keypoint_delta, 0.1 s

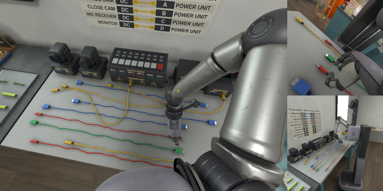R 146 580 143, 21 98 -3, -16 0 -99, 13, tips 14 22 90, 14 57 92, 6 37 62, -8 34 55. Base. Head -10 59. Camera 622, 0 86 52, 100 0 0

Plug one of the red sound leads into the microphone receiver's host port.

R497504499499500503496500495t500500500i500500500m500500500r500500499 B500500500
